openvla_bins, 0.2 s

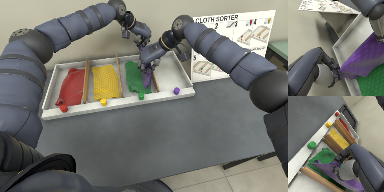R 21 -111 601, -4 44 90, -98 15 -12, 0, tips 15 44 121, 20 58 125, 5 59 124, -12 53 122, -27 55 110. L -8 -256 695, -5 37 93, -98 15 -12, 0, tips 13 -33 124, 21 -46 124, 5 -47 125, -13 -47 122, -28 -49 109. Base. Head 20 52. Camera 513, 0 -62 -79

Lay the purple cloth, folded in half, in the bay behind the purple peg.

140 129 133 128 128 128 0 128 128 128 128 128 128 128 128 128 128 128 128 128 128 128 141 130 135 128 128 128 0 128 128 128 128 128 128 128 128 128 128 128 128 128 128 128 128 128 128 128 128
